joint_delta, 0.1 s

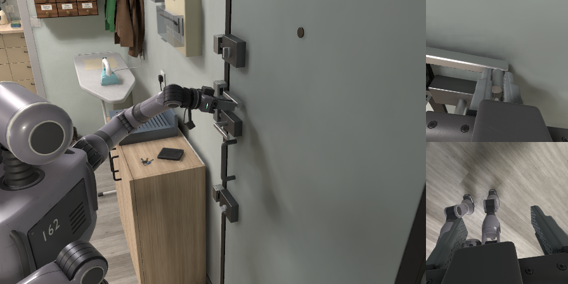R joints 121 55 -100 114 -67 97 -122, 374 -249 1098, 0 0 -100, 0 -100 0, 94. L joints 138 96 -103 118 42 -78 50, 426 583 1251, 77 57 -29, 60 -80 -1, 18. Torso joints 387. Camera 676 -626 1752, -22 86 -46, 97 25 1

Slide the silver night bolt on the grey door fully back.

R501499501502501500502500 L499495497504504506507527
